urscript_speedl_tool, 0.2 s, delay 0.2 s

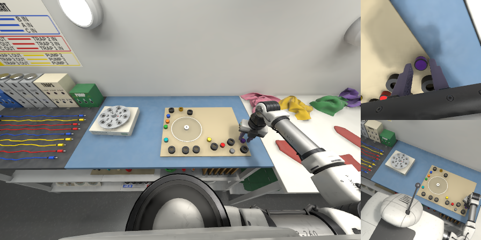R 346 564 342, 0 100 0, 94 0 -35, 31. Base. Head -2 50. Camera 600, 0 76 64, 100 0 0

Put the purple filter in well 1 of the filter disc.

speedl(in_tool([0.001, 0.000, 0.007, 0.00, 0.00, 0.00]), a=5)
rq_move(212)
set_base([0.000, 0.000, 0.00])
set_head([0.00, 0.00])
